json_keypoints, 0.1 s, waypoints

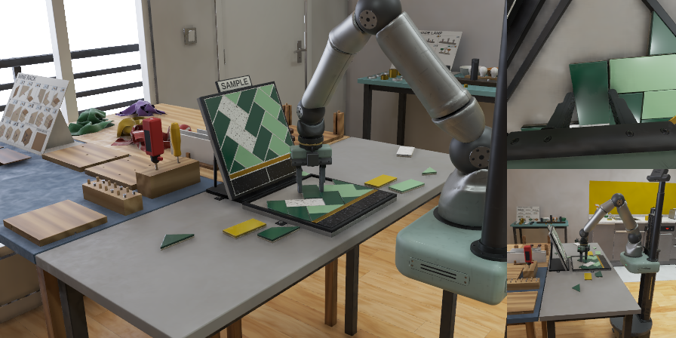R 482 28 35, 0 0 -100, -72 -70 0, 50. Base. Camera -406 1235 581, 64 -70 -31, -74 -67 -3
{"arm": {"points": [481.5, 27.7, 155.0, 507.0, 52.6, 35.2, 456.7, 3.8, 34.8]}, "base": [0.0, 0.0, 0.000]}

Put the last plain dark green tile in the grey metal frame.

{"arm": {"points": [482.4, 28.5, 155.3, 512.8, 57.5, 35.2, 451.3, -1.2, 35.5]}, "base": [0.0, 0.5, 0.000]}
